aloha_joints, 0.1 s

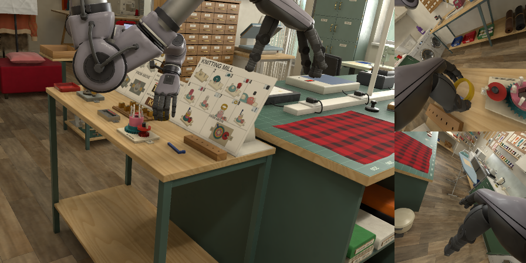R joints 5 3 135 3 -102 3, 429 -279 389, 1 0 -100, 100 0 1, 96, tips 15 -12 123, 26 105 124, 5 106 125, -16 106 122, -40 102 103. L joints -16 20 105 55 -95 -101, 246 281 111, 1 1 -100, 29 96 1, 53, tips 15 -13 124, 24 -80 125, 5 -81 125, -13 -75 122, -34 -75 109. Torso joints 742. Base. Camera 168 -952 496, 16 93 -33, 99 -13 9
[-0.285, 0.348, 1.827, 0.953, -1.653, -1.770, 0.55, 0.015, -0.013, 0.124, 0.024, -0.080, 0.125, 0.005, -0.081, 0.125, -0.013, -0.075, 0.122, -0.034, -0.075, 0.109, 0.082, 0.060, 2.359, 0.051, -1.785, 0.049, 1.00, 0.015, -0.012, 0.123, 0.026, 0.105, 0.124, 0.005, 0.106, 0.125, -0.016, 0.106, 0.122, -0.040, 0.102, 0.103, 0.742, 0.000, 0.000, 0.000]

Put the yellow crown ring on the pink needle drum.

[-0.405, 0.550, 1.930, 1.122, -1.619, -1.800, 0.40, 0.016, -0.024, 0.123, 0.023, -0.073, 0.125, 0.005, -0.077, 0.124, -0.014, -0.075, 0.122, -0.034, -0.076, 0.109, 0.082, 0.055, 2.359, 0.045, -1.784, 0.044, 1.00, 0.015, -0.012, 0.123, 0.026, 0.105, 0.124, 0.005, 0.106, 0.125, -0.016, 0.106, 0.122, -0.040, 0.102, 0.103, 0.742, 0.000, 0.000, 0.000]
